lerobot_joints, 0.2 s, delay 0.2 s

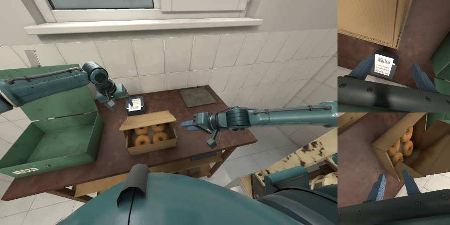R joints 95 75 -123 134 42 -24 100, 399 -171 149, 51 55 -66, 7 74 67, 40. L joints 93 31 -98 84 85 -69 55, 574 117 180, 25 -13 -96, 1 99 -13, 85. Torso joints 487. Base. Head -13 45. Camera 109 -18 557, 69 -16 -71, -22 -97 0
{"right_j1.pos": 95.4, "right_j2.pos": 74.7, "right_j3.pos": -123.5, "right_j4.pos": 134.1, "right_j5.pos": 41.8, "right_j6.pos": -24.2, "right_j7.pos": 100.1, "right_grip.pos": 36, "left_j1.pos": 92.7, "left_j2.pos": 30.8, "left_j3.pos": -98.0, "left_j4.pos": 84.3, "left_j5.pos": 85.2, "left_j6.pos": -68.9, "left_j7.pos": 55.3, "left_grip.pos": 77, "t1.pos": 486.6, "forward.pos": 0.0, "left.pos": 0.0, "turn_left.pos": 0.0, "pan.pos": -12.9, "tilt.pos": 44.9}

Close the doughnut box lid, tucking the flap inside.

{"right_j1.pos": 102.5, "right_j2.pos": 75.7, "right_j3.pos": -129.2, "right_j4.pos": 128.5, "right_j5.pos": 92.6, "right_j6.pos": -15.1, "right_j7.pos": 59.8, "right_grip.pos": 36, "left_j1.pos": 89.2, "left_j2.pos": 13.5, "left_j3.pos": -96.2, "left_j4.pos": 61.1, "left_j5.pos": 90.0, "left_j6.pos": -71.5, "left_j7.pos": 48.3, "left_grip.pos": 77, "t1.pos": 485.6, "forward.pos": 0.0, "left.pos": 0.0, "turn_left.pos": 0.0, "pan.pos": -12.8, "tilt.pos": 45.0}
